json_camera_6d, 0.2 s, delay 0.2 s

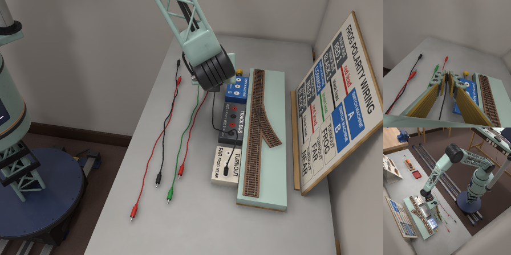R 79 -187 1099, 9 -14 99, 100 -2 -9, 10. Base. Camera 1595, 0 -69 -73
{"arm": {"position": [0.079, -0.187, 1.099], "rotation": [-0.038, -0.990, -0.137, 0.995, -0.025, -0.095], "gripper": 0.010}, "base": [0.000, 0.000, 0.000]}

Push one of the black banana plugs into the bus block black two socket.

{"arm": {"position": [0.076, -0.191, 1.063], "rotation": [-0.253, -0.963, 0.097, 0.965, -0.258, -0.050], "gripper": 0.000}, "base": [0.000, 0.000, 0.000]}
